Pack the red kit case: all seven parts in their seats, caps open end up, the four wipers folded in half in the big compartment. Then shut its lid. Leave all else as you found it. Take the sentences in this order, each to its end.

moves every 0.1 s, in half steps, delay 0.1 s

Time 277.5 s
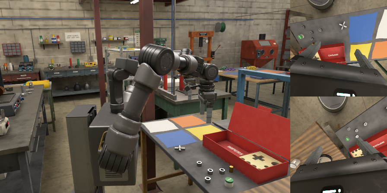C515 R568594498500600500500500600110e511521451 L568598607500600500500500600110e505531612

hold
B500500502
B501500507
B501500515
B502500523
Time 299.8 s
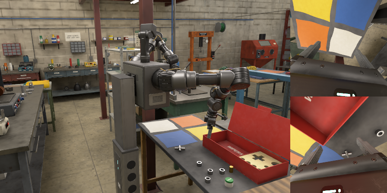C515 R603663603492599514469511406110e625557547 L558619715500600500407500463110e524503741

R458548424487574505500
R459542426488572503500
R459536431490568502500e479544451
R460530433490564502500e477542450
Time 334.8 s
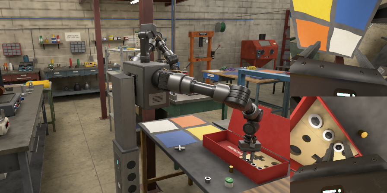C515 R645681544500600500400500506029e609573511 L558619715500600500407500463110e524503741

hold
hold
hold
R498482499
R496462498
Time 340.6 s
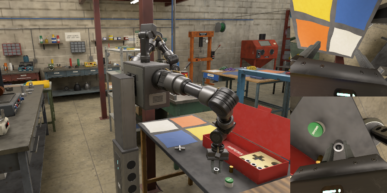C515 R596684530499600500400499506029e584571486 L559619715500600500407500463110e524503741

R550472530
R551472528
R549470527
R547466526
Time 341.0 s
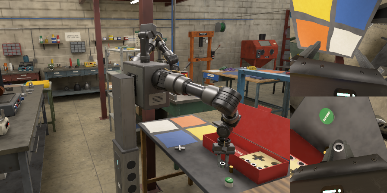C515 R606679535499600500400499506029e590571490 L558619715500600500407500463110e524503741

R544464524
R546464525
R547468526
R551476528
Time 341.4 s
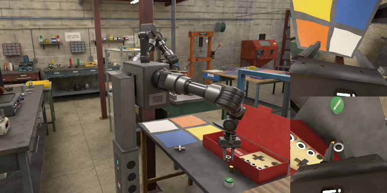C515 R616672541499600500400499506029e594570494 L558619715500600500407500463110e524503741

R553486529
R557494530
R557498530
R555500529
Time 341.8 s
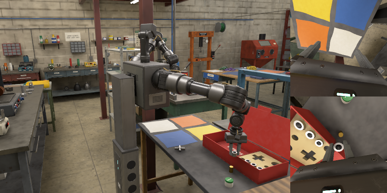C515 R627669546499600500400499506029e601570500 L558619715500600500407500463110e524503741

R555502529
R552508526
R538520517
R520532509
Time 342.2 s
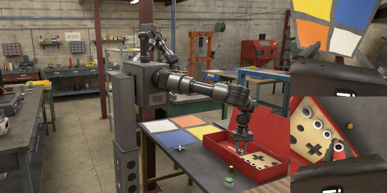C515 R638669552499600500400499506029e608572509 L558619715500600500407500463110e524503741

R507532503
R502524501
R500512500
hold
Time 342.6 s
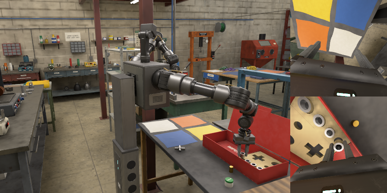C515 R641676554499600500400499506029e610575512 L558619715500600500407500463110e524503741

hold
R500502500
R500508500
R500512500
R500514500
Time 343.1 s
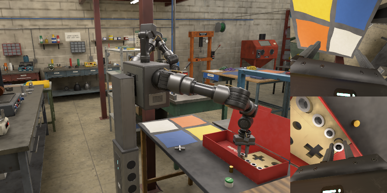C515 R641677554499600500400499506029e610576513 L558619715500600500407500463110e524503741

R500514500
R499512502
R500508500
R498506499
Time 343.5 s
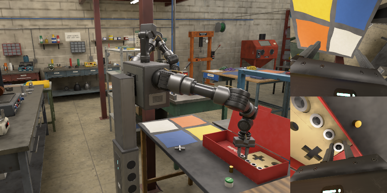C515 R641680554499600500400499506029e610577513 L558619715500600500407500463110e524503741

hold
hold
hold
R500500500500500500511
hold
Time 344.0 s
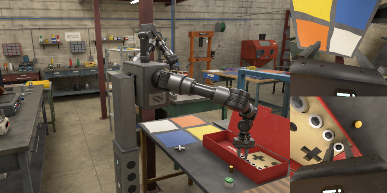C515 R641681554499600500400499506029e610578514 L558619715500600500407500463110e524503741

hold
hold
hold
hold
R499484502
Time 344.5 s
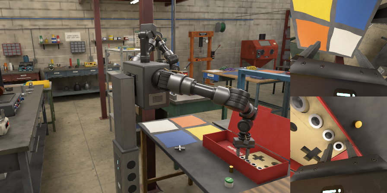C515 R641681554500600500400500506040e610578514 L558619715500600500407500463110e524503741

R499468502
R496452498500502500500
R489448495500506500500e490466478
R469458486500516500500
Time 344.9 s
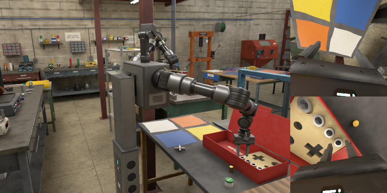C515 R641674553500600500400500507040e609575512 L558619715500600500407500463110e524503741

R453474478500524500500
R444490474500528500500
R444500472500530500500
R444512472499530502500
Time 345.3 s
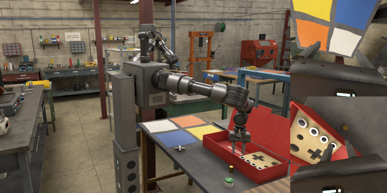C515 R631669549500600500403500524040e604571504 L558619715500600500407500463110e524503741

R451522478499528502500
R467540485502518501500
R482556492502510501500
R493564497
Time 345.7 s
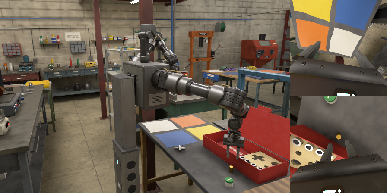C515 R622677545499600501408499540040e599574499 L558619715500600500407500463110e524503741

R498566499
R500560500
R500550500
R499536502
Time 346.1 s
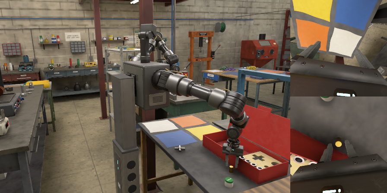C515 R622688545499600501409499540040e601579502 L559619715500600500407500463110e524503741

R497526501
hold
R500504500
hold
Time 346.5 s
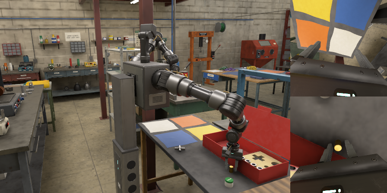C515 R622693545499600501408499540040e602582504 L558619715500600500407500463110e524503741

hold
hold
R500500500498500499460
hold
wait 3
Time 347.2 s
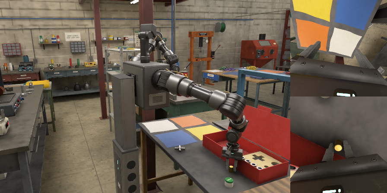C515 R622693545500600500408500540023e602582504 L558619715500600500407500463110e524503741

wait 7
R500496500
R501490498e503488499
R500482500
R500474500
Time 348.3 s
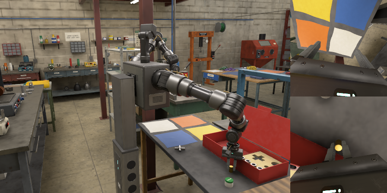C515 R622692545500600500408500540021e602581504 L558619715500600500407500463110e524503741

R500458500
R503442499
R503436497
R508436497
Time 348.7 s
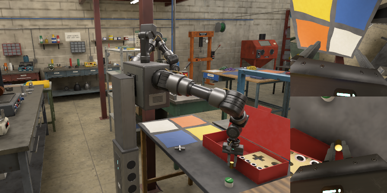C515 R622684544500600500408500540021e601577501 L558619715500600500407500463110e524503741

R513438495
R521442492
R534454487
R549466485
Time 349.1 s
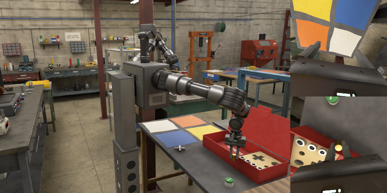C515 R625671543500600500408500540021e599572498 L558619715500600500407500463110e524503741

R558478484
R559486485
R562494484
R563498483
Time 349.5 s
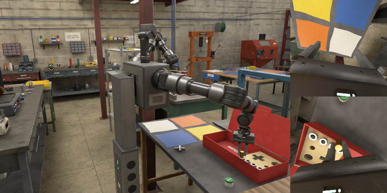C515 R636666540499600500408499540021e601570500 L558619715500600500407500463110e524503741

R561502482e521496525
R561502482
R561502482
R560504484
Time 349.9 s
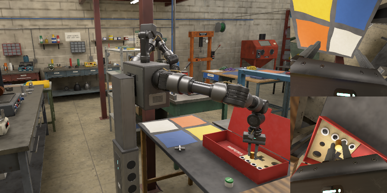C515 R649666537499600500408499540021e605570505 L558619715500600500407500463110e524503741

R560508484500500500500
R558512484
R545522488
R532530493
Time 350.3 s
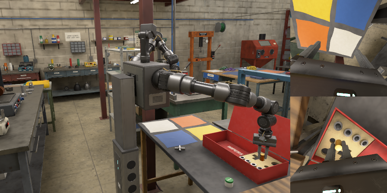C515 R661668533499600501408499540021e611572513 L558619715500600500407500463110e524503741

R519528498
R510522498
R505510498
hold
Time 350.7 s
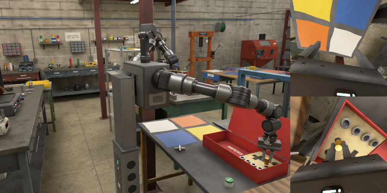C515 R666674532499600500408499540021e614575519 L559619715500600500407500463110e524503741

hold
hold
hold
R498504499
R498508499
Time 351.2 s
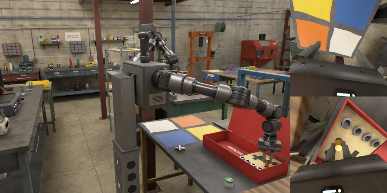C515 R666674532499600500408499540021e614576520 L558619715500600500407500463110e524503741

R499514502
R499516502
R499518502
R500514500
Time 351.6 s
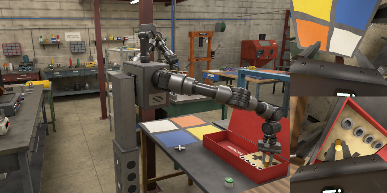C515 R666678532499600500408499540021e614578521 L558619715500600500407500463110e524503741

R500510500
R500506500
hold
hold
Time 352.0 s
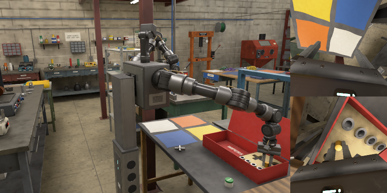C515 R666680532499600500408499540021e615579522 L558619715500600500407500463110e524503741

hold
R498500499500500500529
hold
hold
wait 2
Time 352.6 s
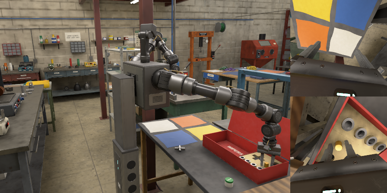C515 R666680532499600500408499540045e615579522 L558619715500600500407500463110e524503741

hold
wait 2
R500482500
R497464501
R486450496500502500500
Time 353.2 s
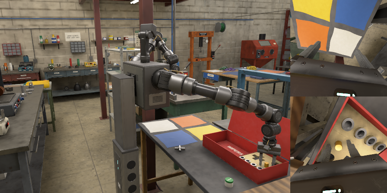C515 R666679532499600500408499540050e614579521 L558619715500600500407500463110e524503741

R469452490500504500500
R450462484500508500500
R432478480500512500500e455476431
R425490477500514500500e452484432
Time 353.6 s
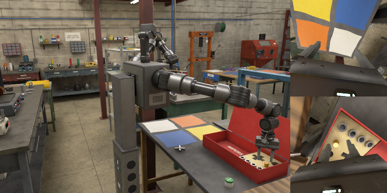C515 R661670531499600500410500543050e610573512 L558619715500600500407500463110e524503741

R424498479500514500500e452486441
R427502478502516501500e449494444
R427502478502516501500e449490448
R423506476499516502500
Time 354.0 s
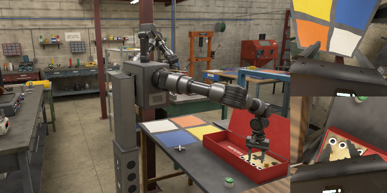C515 R646668526500600500415500552050e600570499 L558619715500600500407500463110e524503741

R425504477500514500500
R425508477502512501500
R428512476502512501500
R427518478499512502500
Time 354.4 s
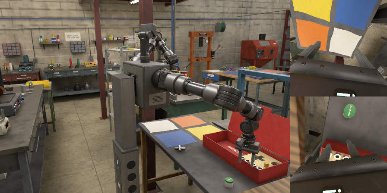C515 R630670521500600500420500561050e589568489 L558619715500600500407500463110e524503741

R429522478499510502500
R430526479500508500500
R435534479500508500500
R448548483500508500500
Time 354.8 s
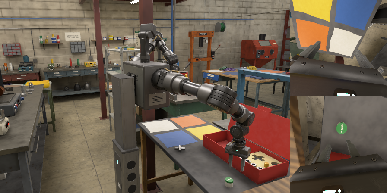C515 R616674516499600500425500566050e581567484 L558619715500600500407500463110e524503741

R467560491
R485562495
R496556500
R500544500
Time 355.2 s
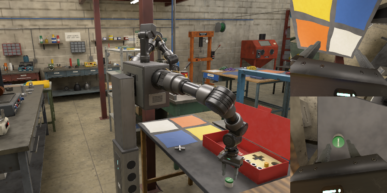C515 R608685514499600500427500569050e581569484 L558619715500600500407500463110e524503741

R499530502
R500514500
hold
R500500500
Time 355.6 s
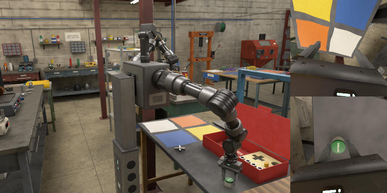C515 R608692514499600500427500569050e584573486 L558619715500600500407500463110e524503741

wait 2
R502500501
hold
R502498501
hold
